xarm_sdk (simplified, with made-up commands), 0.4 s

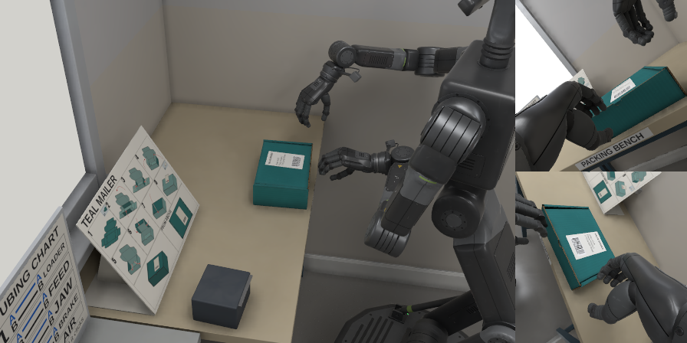R 482 -148 972, -4 -7 -100, 54 84 -8, 45, tips 15 17 124, 21 76 125, 4 77 125, -12 77 122, -27 79 109. L 366 -10 897, 63 26 -73, -68 -27 -68, 32, tips 15 -23 124, 21 -70 125, 4 -70 125, -13 -70 122, -27 -72 109. Base. Camera -158 1295 1901, 41 -70 -59, -86 -51 1
right.set_servo_cartesian([481.6, -148.1, 971.8, -175.5, 0.0, 147.4])
right.set_gripper_position(401)
right.move_thumb(14.7, 16.5, 124.2)
right.move_index(21.2, 76.4, 125.0)
right.move_middle(3.8, 77.2, 125.5)
right.move_ring(-12.3, 77.1, 121.7)
right.move_little(-27.2, 79.3, 109.0)
left.set_servo_cartesian([366.1, -10.5, 897.3, -137.0, 0.2, -68.1])
left.set_gripper_position(285)
left.move_thumb(15.0, -23.0, 124.0)
left.move_index(21.5, -70.1, 125.2)
left.move_middle(4.0, -70.3, 125.0)
left.move_ring(-12.5, -70.5, 121.6)
left.move_little(-27.4, -72.2, 109.4)
base.move(0.0, 0.0, 0.0)

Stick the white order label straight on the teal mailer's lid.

right.set_servo_cartesian([495.5, -216.0, 996.1, -179.9, 0.2, 138.7])
right.set_gripper_position(395)
right.move_index(21.2, 76.5, 125.0)
right.move_middle(3.7, 77.8, 126.2)
right.move_ring(-12.3, 76.9, 121.7)
left.set_servo_cartesian([334.3, 61.8, 947.9, -145.7, -0.1, -73.4])
left.set_gripper_position(281)
left.move_thumb(14.8, -23.8, 123.8)
left.move_index(21.4, -70.1, 125.2)
left.move_middle(4.0, -70.1, 125.0)
left.move_ring(-12.8, -69.8, 121.8)
left.move_little(-27.5, -72.4, 109.4)
base.move(0.0, 0.1, 0.0)
